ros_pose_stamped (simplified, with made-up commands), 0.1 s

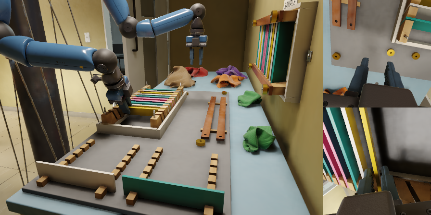R 316 -28 67, 1 53 -85, 0 -85 -53, 18. L 527 339 194, 0 0 -100, -100 0 0, 32. Base. Camera 667 -728 328, -28 90 -32, 96 28 -3
right_pose: {position: {x: 0.3157, y: -0.0276, z: 0.0670}, orientation: {x: -0.961, y: -0.001, z: -0.003, w: 0.275}}
right_gripper: {position: 0.0177}
left_pose: {position: {x: 0.5269, y: 0.3386, z: 0.1936}, orientation: {x: 0.707, y: -0.707, z: -0.001, w: 0.000}}
left_gripper: {position: 0.0317}
base: {forward: 0.0000, left: 0.0000, turn_left: 0.000}

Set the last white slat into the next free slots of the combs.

right_pose: {position: {x: 0.3155, y: -0.0377, z: 0.0816}, orientation: {x: -0.960, y: -0.001, z: -0.004, w: 0.279}}
left_pose: {position: {x: 0.5269, y: 0.3384, z: 0.1933}, orientation: {x: 0.707, y: -0.707, z: -0.001, w: 0.000}}
base: {forward: 0.0002, left: 0.0000, turn_left: 0.000}
